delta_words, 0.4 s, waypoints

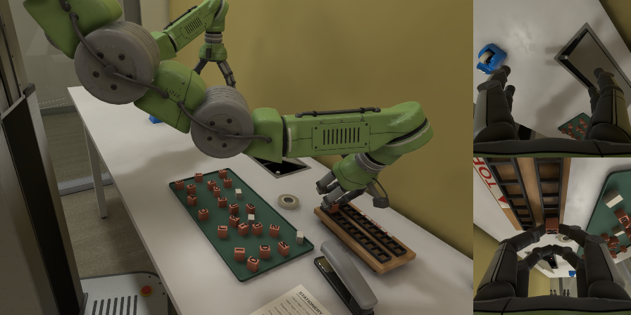R 242 430 622, -21 88 42, -90 0 -44, 13, tips 18 -14 146, 18 15 146, -18 5 142, -18 -5 142. L -66 342 1149, 0 100 0, 95 0 -31, 126, tips 18 74 147, 18 -74 147, -18 -74 147, -18 74 147. Base. Camera 504, 3 48 88, 100 -6 0

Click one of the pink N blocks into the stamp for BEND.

R down 6 away 1 tipaway 0 close 12t500529484i500458473m500471480r500529480 L left 1 tipaway 0
